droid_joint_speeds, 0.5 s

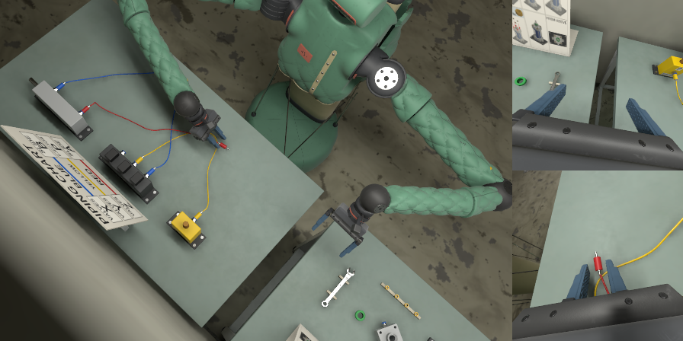R joints 94 58 -102 129 -70 46 -37, 574 -87 33, -8 66 -74, 99 12 0, 31. L joints 58 84 -41 133 -112 71 45, 651 428 208, 70 -7 -71, -9 -100 0, 110. Torso joints 577. Camera 1049 239 1634, -28 -9 -95, -62 77 11

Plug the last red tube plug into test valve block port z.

[-0.04, -0.04, -0.02, 0.00, -0.07, -0.04, 0.04, 0.72, 0.00, 0.00, 0.00, 0.00, 0.00, 0.00, 0.00, 0.00, 0.000]
